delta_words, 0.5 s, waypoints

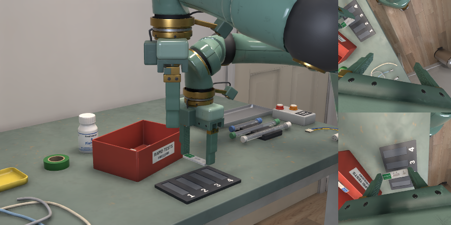R 64 384 986, -1 100 1, 67 1 -74, 69. L 5 212 749, 0 100 0, 0 0 -100, 110. Camera 449, 0 28 96, 100 0 0

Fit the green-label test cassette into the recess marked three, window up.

R right 11 down 30 near 3 cw 1 close 6 L right 0 tipaway 0
